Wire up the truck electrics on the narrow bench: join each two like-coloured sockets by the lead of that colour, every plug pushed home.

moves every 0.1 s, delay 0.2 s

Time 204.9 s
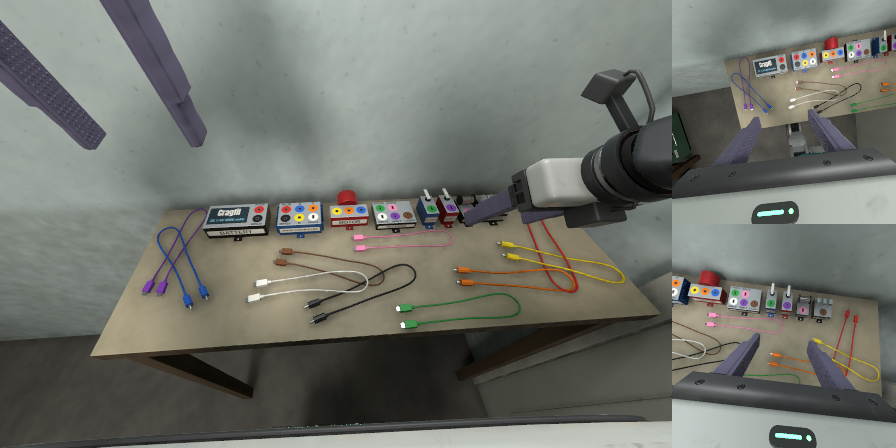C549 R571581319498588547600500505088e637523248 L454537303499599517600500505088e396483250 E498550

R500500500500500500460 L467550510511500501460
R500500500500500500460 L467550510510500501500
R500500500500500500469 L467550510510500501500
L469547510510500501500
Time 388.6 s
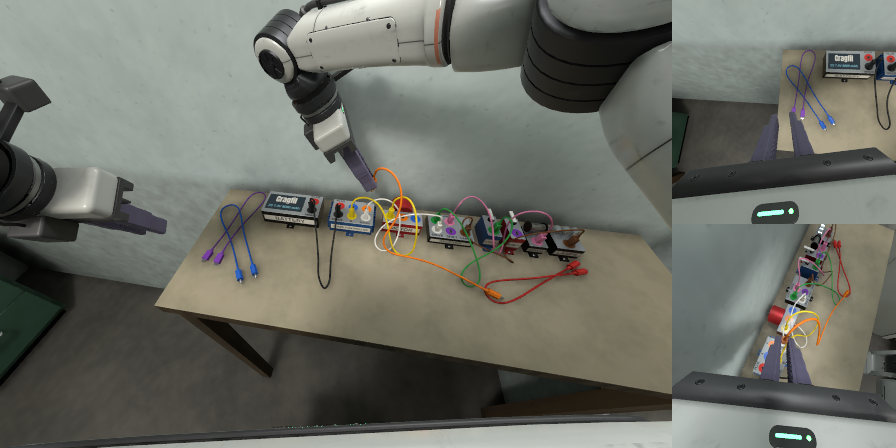C549 R519585345550586504510499400011e546511298 L426581312497589546600500506021e368526237 E498550

R499528502
R500520500
R500512500
hold
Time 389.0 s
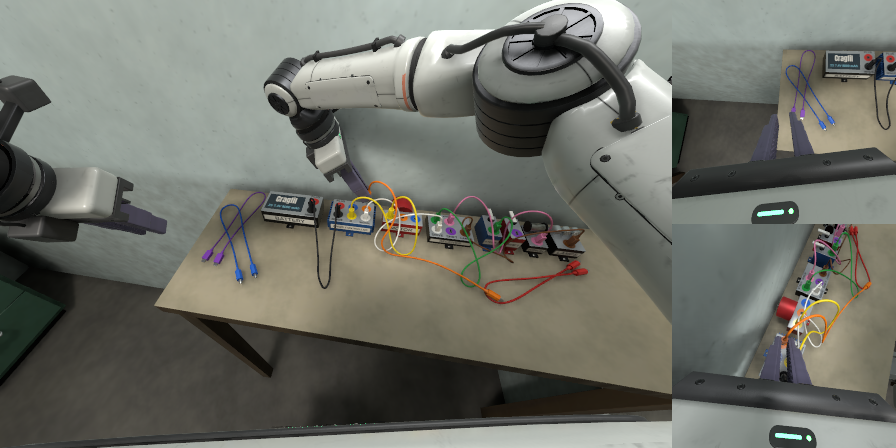C549 R519598349550586506511500401011e542521300 L426581312497589546600500506021e368526237 E498550

hold
R500504499499500500500
R500507499
R500508500
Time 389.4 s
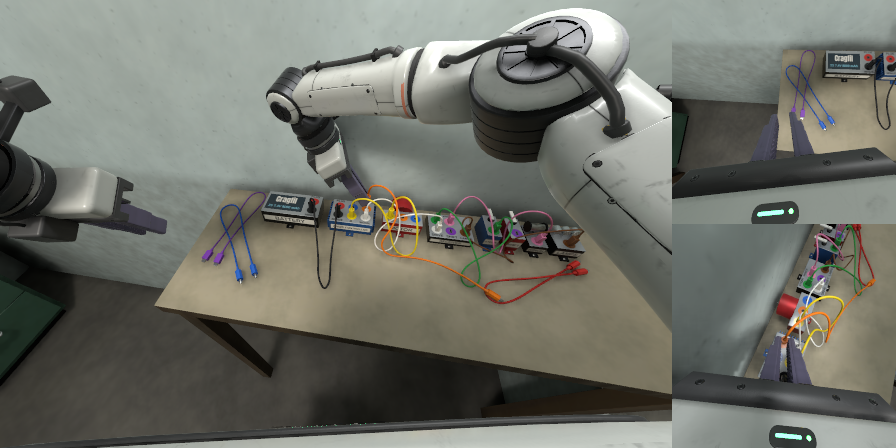C549 R519601349550587506511500401011e542523300 L426581312497589546600500506021e368526237 E498550

R500506501
R500507500
R500510500
R499514500499499500500
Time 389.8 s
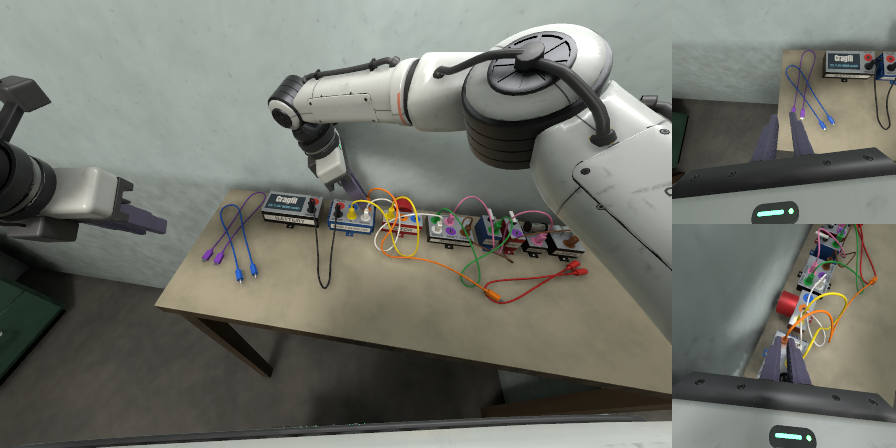C549 R519603349550586505510499401011e541525300 L426581312497589546600500506021e368526237 E498550

R500517500
R500517499
R500513499
R500506499
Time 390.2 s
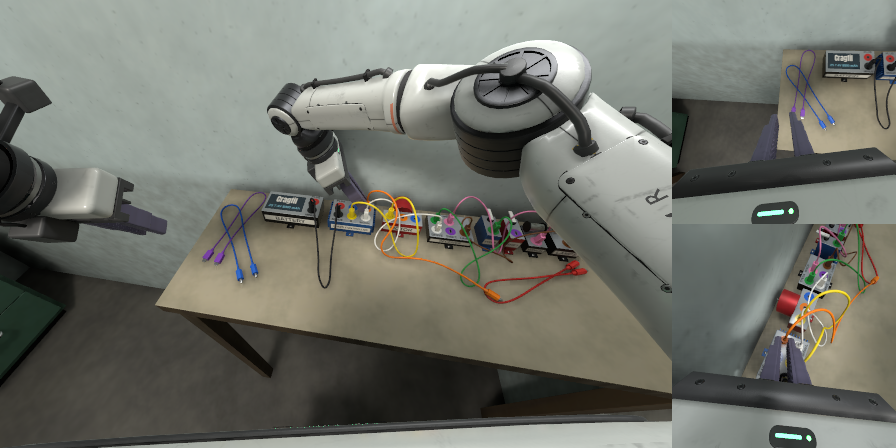C549 R519606350552585505511499401011e540527301 L426581312497588546600500506021e368526237 E498550

R500500500
R500499500
hold
hold
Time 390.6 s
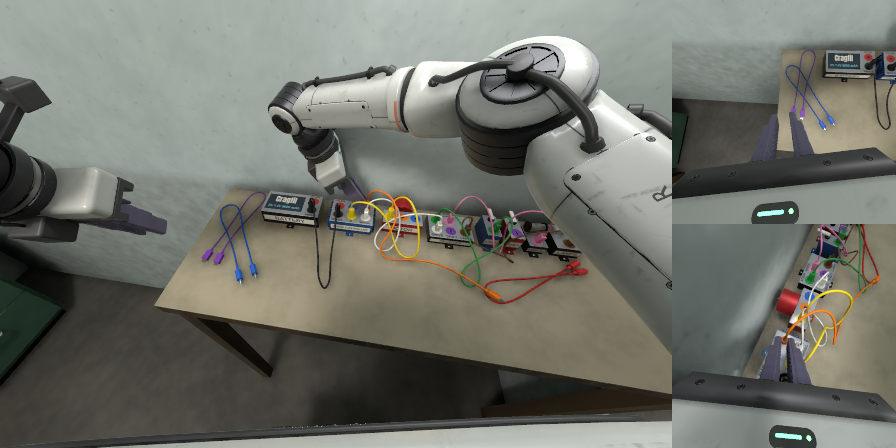C549 R519605349550586504511499401011e541527300 L426581312497589546600500506021e368526236 E498550

hold
R500499499500500500510
R500499499500500500504
hold
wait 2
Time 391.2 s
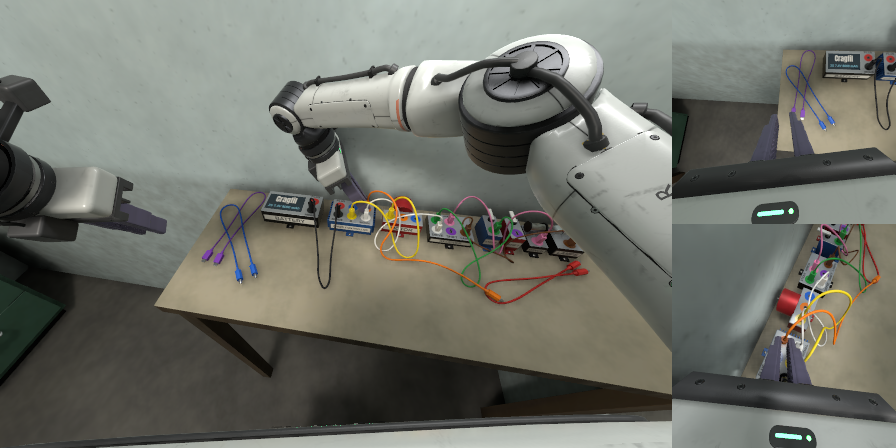C549 R519605349550586505511499401011e541527300 L426581312497589546600500506021e368526236 E498550

R496494499
R492486499
R490479498500495500500
R489475498500488500500
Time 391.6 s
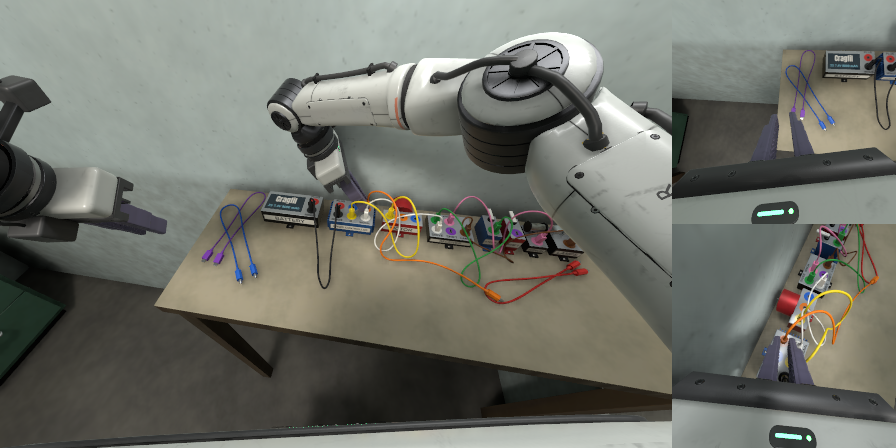C549 R518603349550586505511499401015e541526300 L426581312497589546600500506021e368526236 E498550

R491476498500481501500
R494480497500475501500
R499484493499473501500
R503488487499473501506
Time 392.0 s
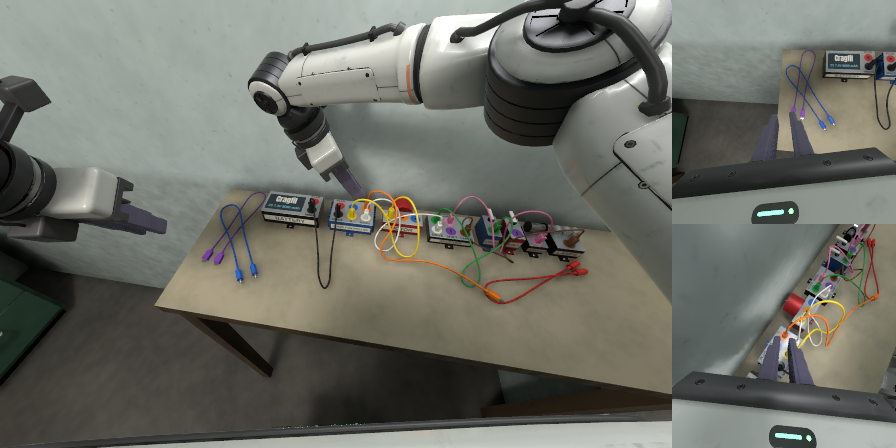C549 R514593348547587516533499406015e543519299 L426581312497589546600500506021e368526237 E498550

R507493483499472501500
R509498481499472501500
R509501480498473501500e538484493
R509502480497473501500
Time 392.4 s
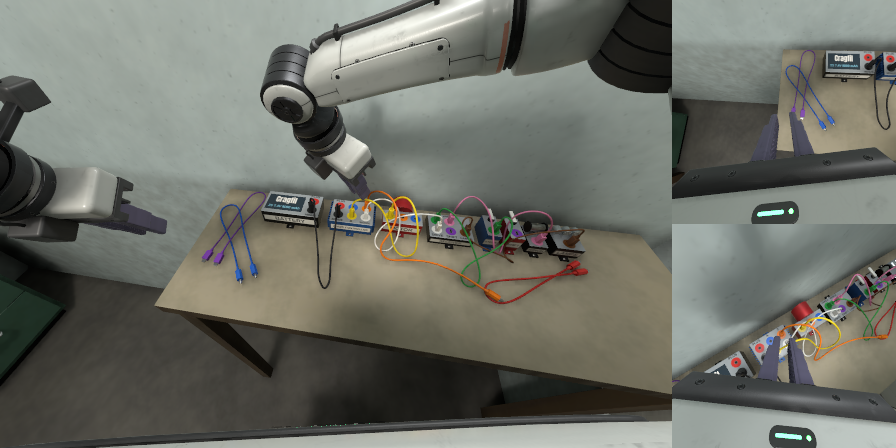C549 R516589342535587534569500428015e558508298 L426581312497589546600500506021e368526236 E498550

R510502479497473501500
R511503479497473501500
R511503479496473501500
R512503479495473501500
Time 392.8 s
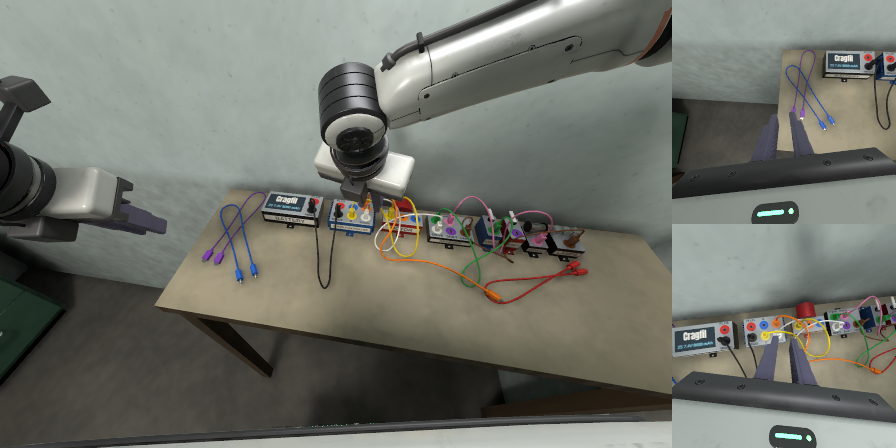C549 R520589333517589542593500463021e575503295 L426581312498589546600500506021e368526236 E498550

R513503479494473500500e542504484
R515503479493473499500e540504482
R517503480491474499500
R520503480490474498500
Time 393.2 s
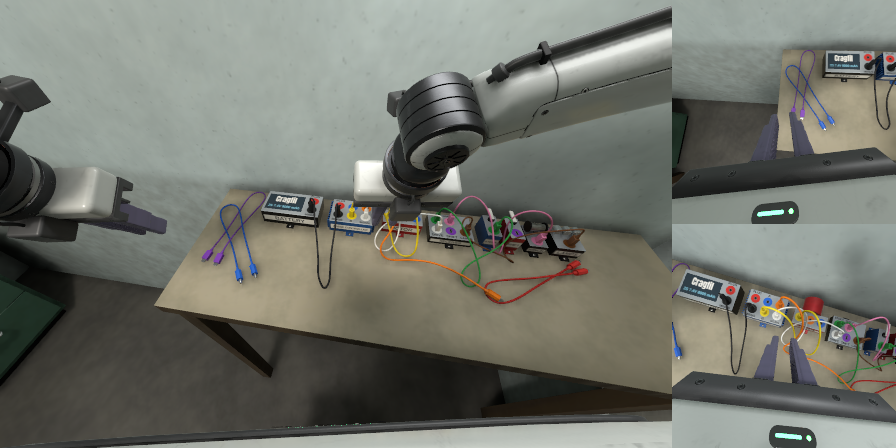C549 R525590324499592539600499504021e594504289 L426581312497589546600500506021e368526236 E498550

R523503482489475496500
R526502485488475495500
R529502488486477493500
R532502491485478490500
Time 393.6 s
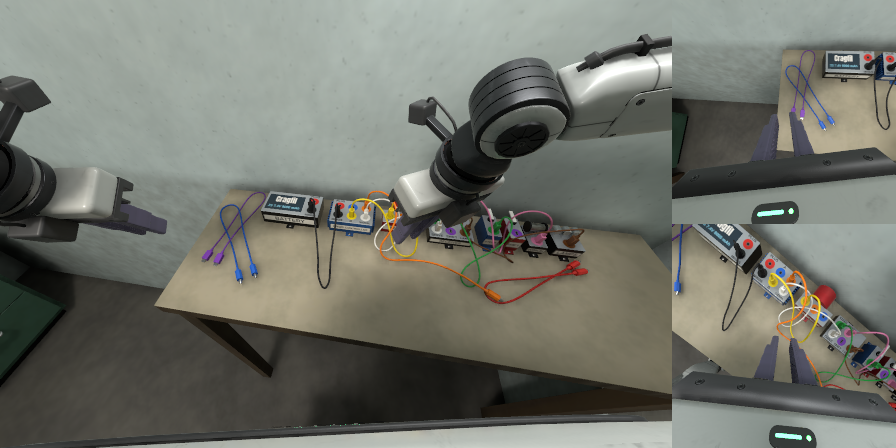C549 R535592316490597522591499542021e610509281 L426581312497589546600500506021e368526236 E498550

R533502493484480487500
R533502493483483485500e486496511
R533504492483486483500
R532506491483488481500
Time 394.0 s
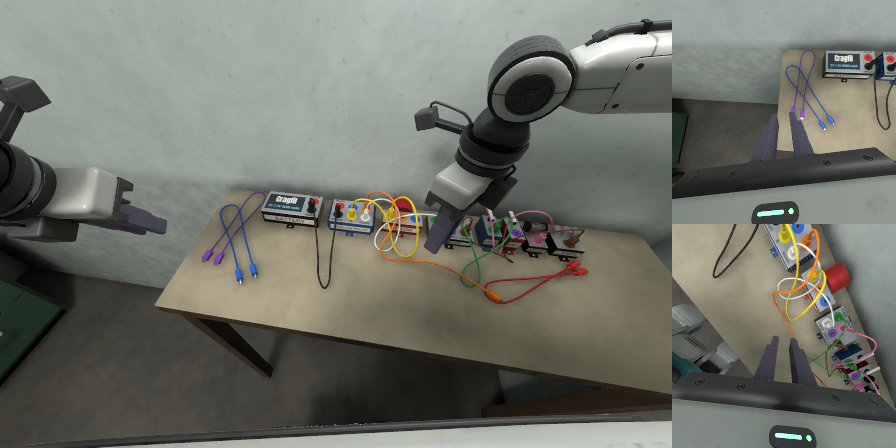C549 R549592312502600497573500568021e614512280 L426581312497589546600500506021e368526236 E498550

R530508489483490479500
R528509489484493478500
R526511488484495478500
R525513487484496478500e466512522
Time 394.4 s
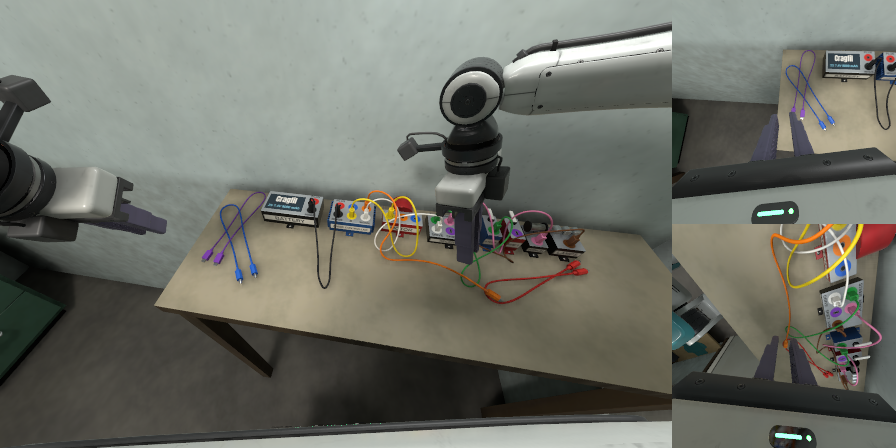C549 R563595308533591475560500580021e604512287 L426581312497589546600500506021e368526237 E498550

R523515488484497477500
R520517489485498477500
R515518491488498481500
R509518494492498488500
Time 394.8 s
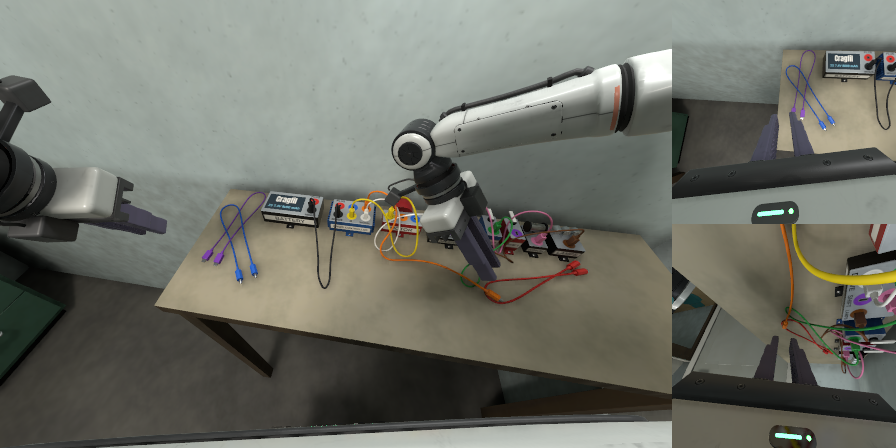C549 R573601303562566457556501583021e589518297 L426581312497589546600500506021e368526237 E498550

R505513497496499494500
hold
hold
R500503498506501508500
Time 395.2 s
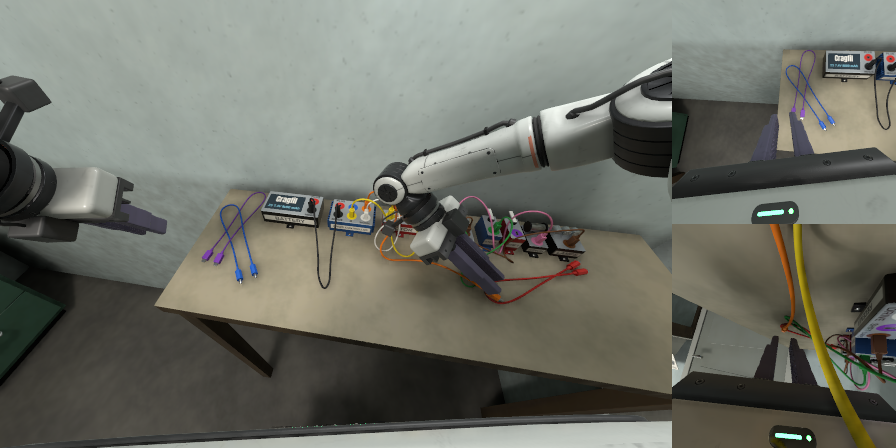C549 R577608300573549452555501584021e580528302 L426581312497589546600500506021e368526236 E498550

R501507496511502514500
R503510496508502511500
R503512497e508499497
R501510498
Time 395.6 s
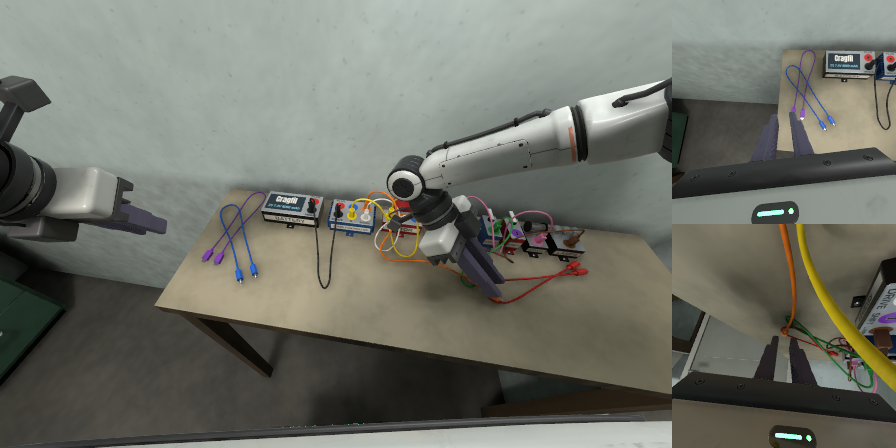C549 R578609299565563457556499583021e587525300 L426581312497589546600500506021e368526237 E498550

R500506499500500500479
R501504500
hold
hold
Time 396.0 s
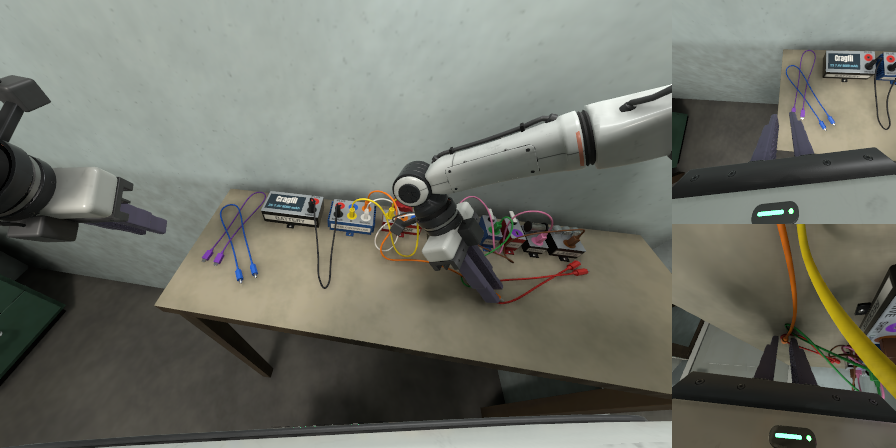C549 R578613299564564457556500583021e589525299 L426581312497589546600500506021e368526237 E498550

hold
hold
hold
hold
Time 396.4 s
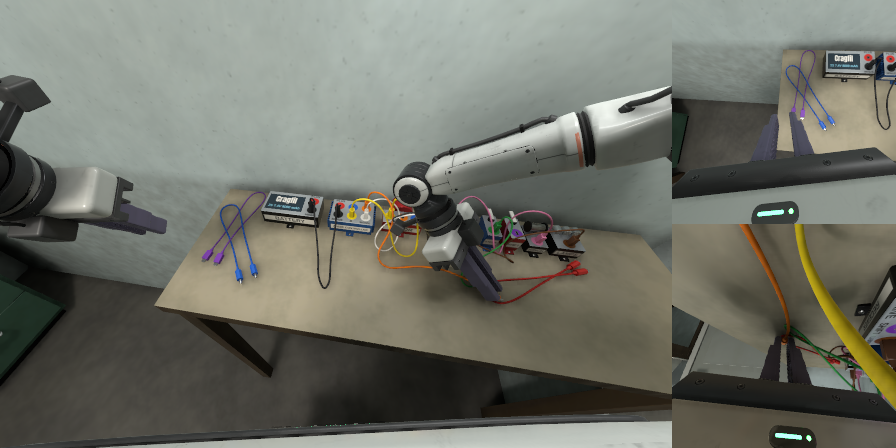C549 R578613299563564457557500582011e589526299 L426581312497589546600500506021e368526237 E498550

R500491500
R500482500
R500477499
R500476500
R500484500
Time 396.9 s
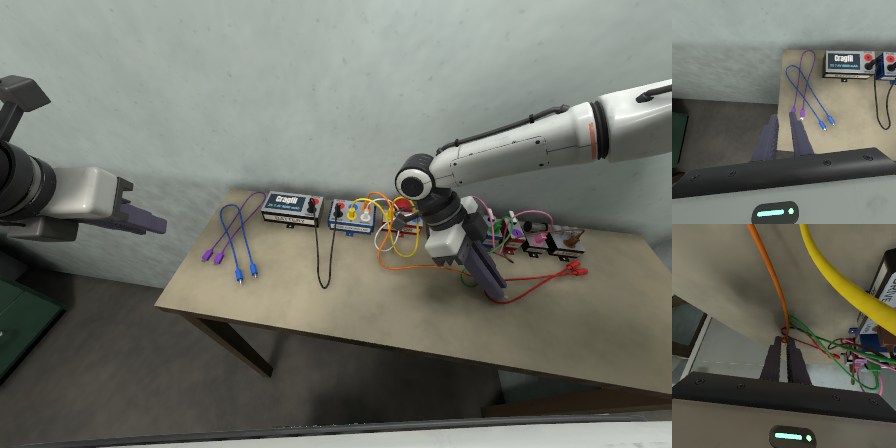C549 R578608299563564457556500583011e590523298 L426581312497589546600500506021e368526237 E498550

hold
hold
hold
hold
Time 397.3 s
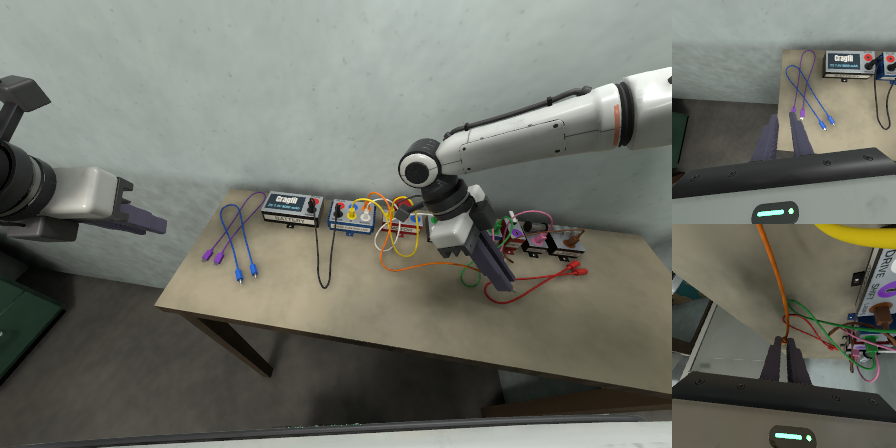C549 R578603299563564457557500582011e591520297 L426581312497589546600500506021e368526237 E498550

R492495505505498506500
R484489509509495514500
R478485512512493519500e522478482
R475484513513492522500e525480479
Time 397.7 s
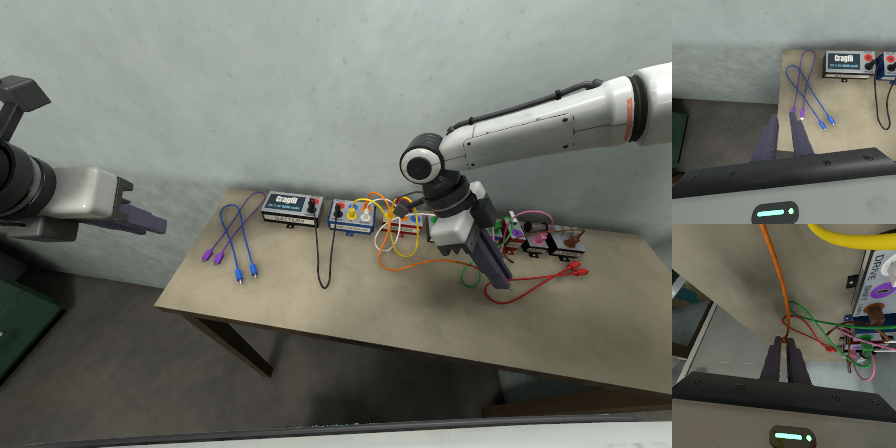C549 R576601300560570462555499584011e592518296 L426581312497589546600500506021e368526236 E498550

R473483514512491524500
R473483515512492524500
R474484516511492524500
R474485518511491525500
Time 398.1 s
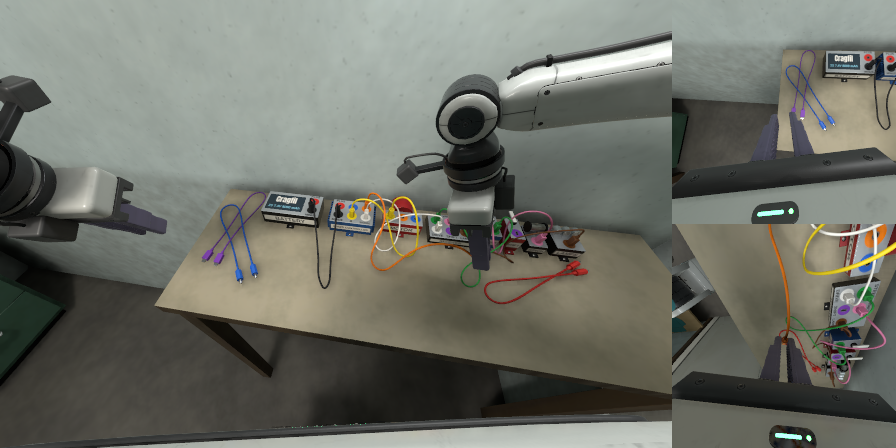C549 R565594306536592483543500590011e604510287 L426581312497589546600500506021e368526237 E498550

R478487522510491526500
R482488526509492526500
R488492531507492526500e525519478
R493495534507491526500e522520479
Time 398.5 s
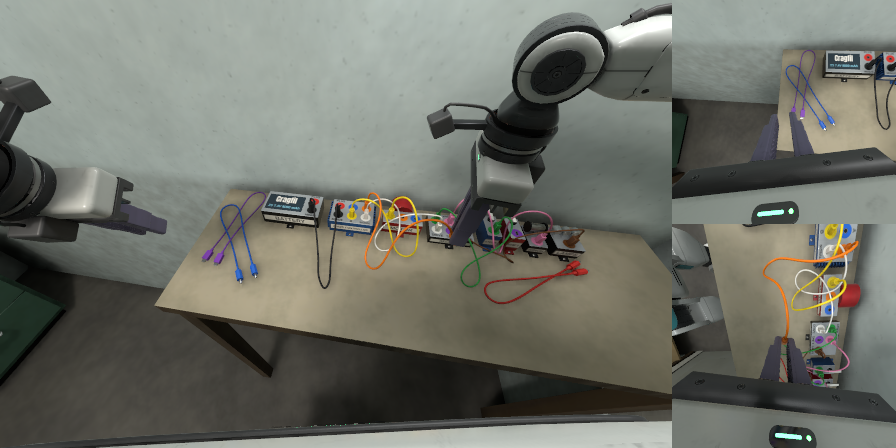C549 R554588315499600501531499595011e618513277 L426581312497589546600500506021e368526237 E498550

R496497536507491526500
R496500536506492525500
R492509538504495516500
R486519536502498507500
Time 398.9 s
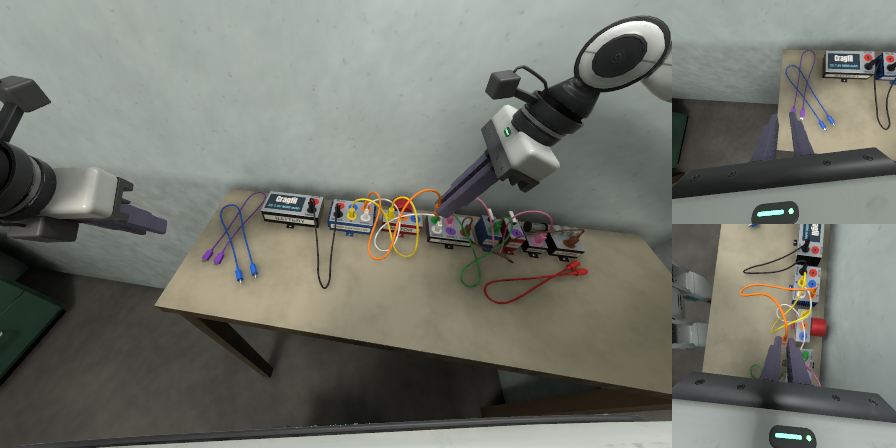C549 R551585330460591507518500598011e627522269 L426581312497589546600500506021e368526237 E498550

R481526524
R482528510
R487523502e493503509
R490516500501500500500
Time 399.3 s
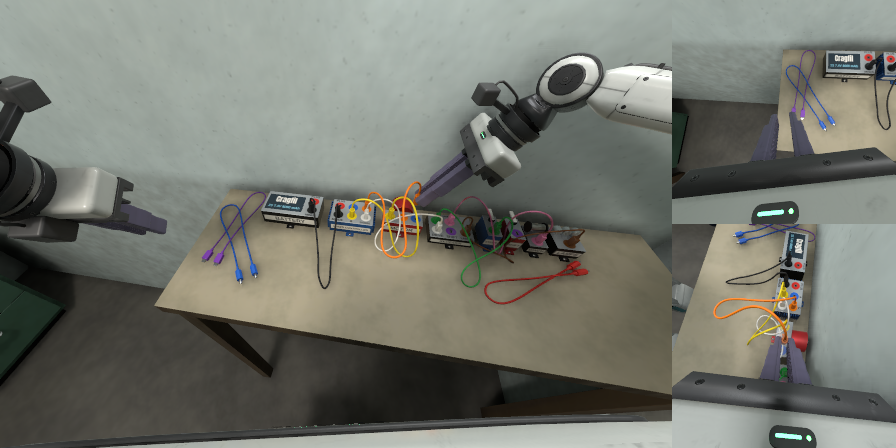C549 R545594342450586507515500599011e623528275 L426581312497589546600500506021e368526236 E498550

R494508500
R498503500
R500500500
hold
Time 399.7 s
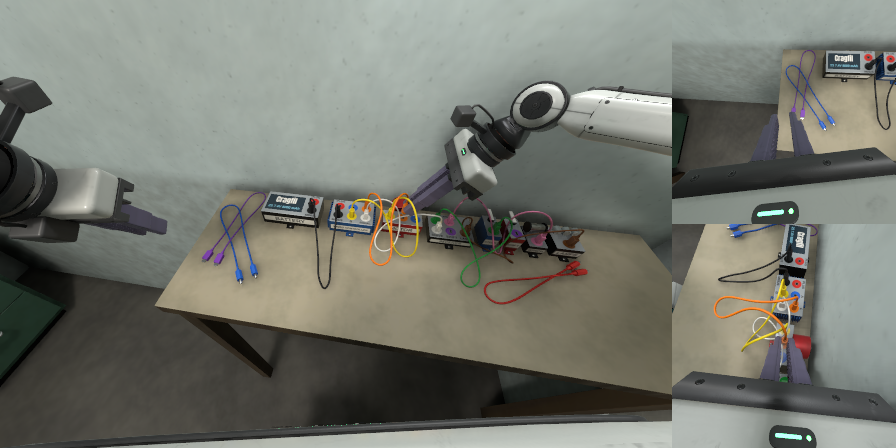C549 R541600343450586508515499599011e621530278 L426581312497589546600500506021e368526236 E498550

hold
hold
hold
hold
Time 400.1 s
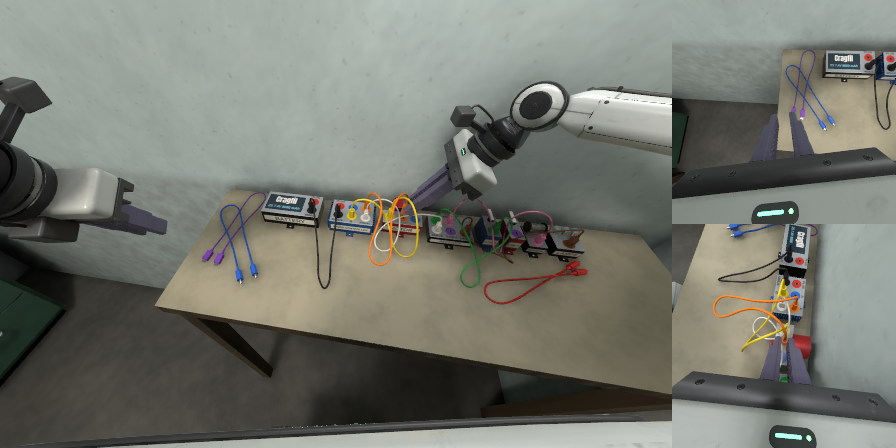C549 R541600343450586508515499599011e621530278 L426581312497589546600500506021e368526236 E498550

hold
R500501502
R501503503
R501505502
R500506499
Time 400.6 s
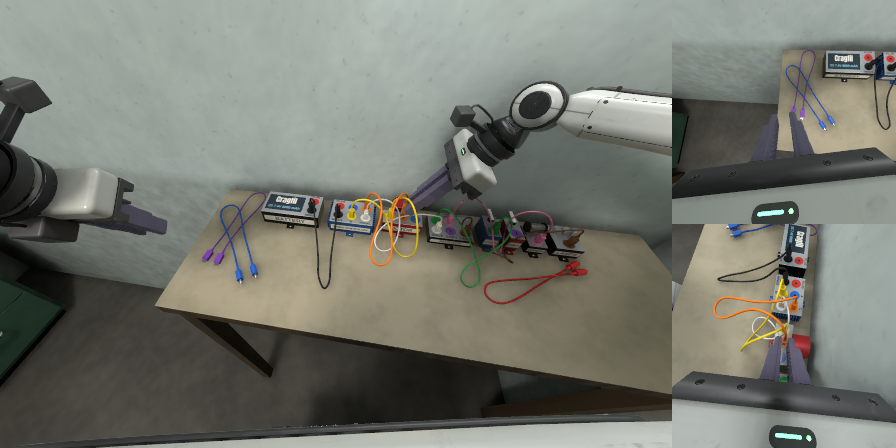C549 R541601343450586508515499599011e621530279 L426581312497589546600500506021e368526237 E498550

R499504490
R500501482
R500500486
R500500496499500500500
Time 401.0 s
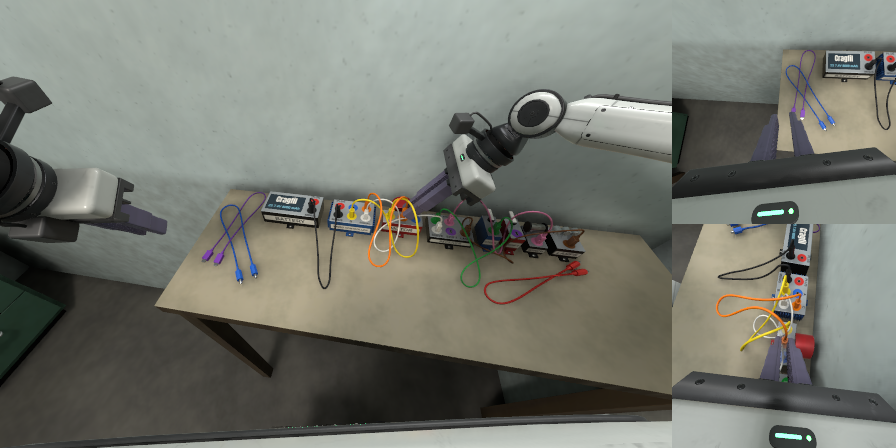C549 R541603340450586508515499599011e621531278 L426581312497589546600500506021e368526236 E498550

R500500507
R499500513
R499500511
R501500506
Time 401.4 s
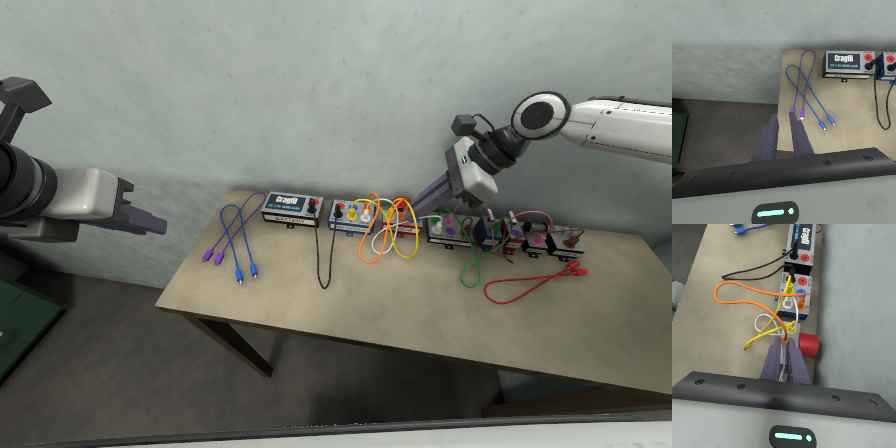C549 R541603340450586508515500599011e622531277 L426581312497589546600500506021e368526236 E498550

hold
R500499501
hold
hold
